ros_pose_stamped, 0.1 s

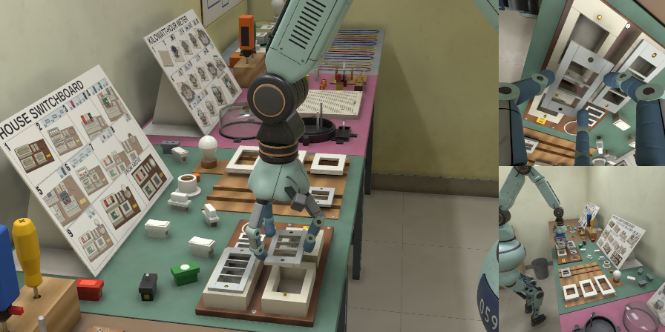R 335 -222 80, 0 -3 -100, 90 -43 1, 68, tips 0 -47 147, 34 20 148, -33 21 147. Base. Camera 571 689 611, -19 -90 -39, -98 22 -3
pose: {position: {x: 0.3348, y: -0.2219, z: 0.0797}, orientation: {x: 0.847, y: 0.532, z: -0.009, w: 0.013}}
gripper: {position: 0.0680}
thumb: {thumb_x: 0.0000, thumb_y: -0.0468, thumb_z: 0.1470}
index: {index_x: 0.0345, index_y: 0.0201, index_z: 0.1477}
middle: {middle_x: -0.0333, middle_y: 0.0209, middle_z: 0.1472}
base: {forward: 0.0000, left: 0.0000, turn_left: 0.000}

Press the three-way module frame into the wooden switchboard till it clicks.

pose: {position: {x: 0.3418, y: -0.1871, z: 0.0709}, orientation: {x: 0.847, y: 0.532, z: -0.006, w: 0.010}}
gripper: {position: 0.0530}
thumb: {thumb_x: 0.0000, thumb_y: -0.0344, thumb_z: 0.1450}
index: {index_x: 0.0305, index_y: 0.0143, index_z: 0.1466}
middle: {middle_x: -0.0305, middle_y: 0.0148, middle_z: 0.1460}
base: {forward: 0.0000, left: 0.0001, turn_left: 0.000}
